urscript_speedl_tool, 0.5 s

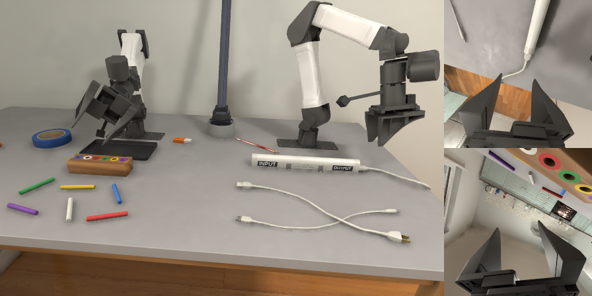R -319 264 640, -5 19 -98, 79 61 8, 75. L 421 290 696, 14 96 -24, 11 22 97, 60. Camera 388, 1 42 91, 100 -2 0

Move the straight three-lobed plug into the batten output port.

speedl(in_tool([0.000, 0.000, 0.000, 0.00, 0.00, 0.00]), a=5) # right
rq_move(0) # right
speedl(in_tool([-0.004, -0.003, -0.019, 0.11, -0.10, 0.00]), a=5) # left
rq_move(50) # left
